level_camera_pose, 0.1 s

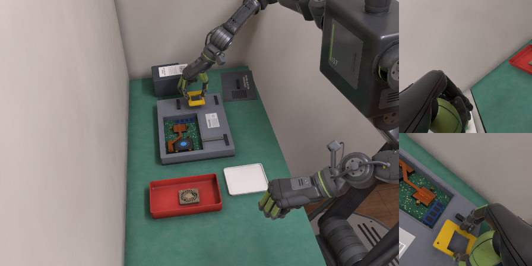R -87 898 1440, -2 100 -1, -99 -2 -12, 40, tips 15 20 124, 24 74 125, 7 76 125, -10 42 56, -22 42 51. L 95 791 745, -42 91 2, 91 42 -2, 0, tips 22 -44 81, 17 -48 125, 6 -44 74, -10 -40 66, -22 -39 60. Base. Camera 1769, -5 60 80, 100 8 0
R478725610498600499401498488040t500500500i500500500m500500500r500500500l500500500 L524698436458591502591542498000t500500500i500500500m500500500r500500500l500500500 B500500500

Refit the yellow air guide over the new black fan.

R477724604498600500401498489025t501508499i500498500m500495499l501499501 Lt500499500
